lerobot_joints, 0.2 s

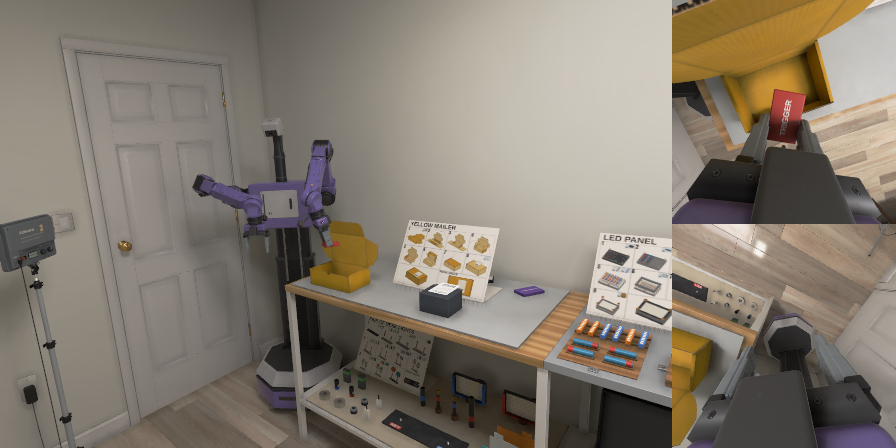R joints 115 18 65 95 -42 -87 93, 476 -21 191, 0 0 -100, 0 -100 0, 84. L joints 151 4 2 104 -5 -67 149, 477 303 217, -12 25 -96, 89 45 1, 41. Torso joints 805. Base. Camera 2240 610 655, -97 -14 -20, -13 99 -6
{"right_j1.pos": 114.7, "right_j2.pos": 18.2, "right_j3.pos": 65.3, "right_j4.pos": 95.3, "right_j5.pos": -41.8, "right_j6.pos": -86.5, "right_j7.pos": 93.5, "right_grip.pos": 90, "left_j1.pos": 151.4, "left_j2.pos": 4.1, "left_j3.pos": 2.0, "left_j4.pos": 103.8, "left_j5.pos": -4.7, "left_j6.pos": -67.0, "left_j7.pos": 149.2, "left_grip.pos": 44, "t1.pos": 804.7, "forward.pos": 0.0, "left.pos": 0.0, "turn_left.pos": 0.0}

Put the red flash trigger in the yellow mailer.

{"right_j1.pos": 114.7, "right_j2.pos": 18.1, "right_j3.pos": 65.3, "right_j4.pos": 95.2, "right_j5.pos": -41.7, "right_j6.pos": -86.5, "right_j7.pos": 93.5, "right_grip.pos": 90, "left_j1.pos": 145.6, "left_j2.pos": -0.2, "left_j3.pos": 0.9, "left_j4.pos": 109.1, "left_j5.pos": -4.0, "left_j6.pos": -55.1, "left_j7.pos": 153.2, "left_grip.pos": 29, "t1.pos": 804.6, "forward.pos": -0.1, "left.pos": 0.0, "turn_left.pos": 0.0}
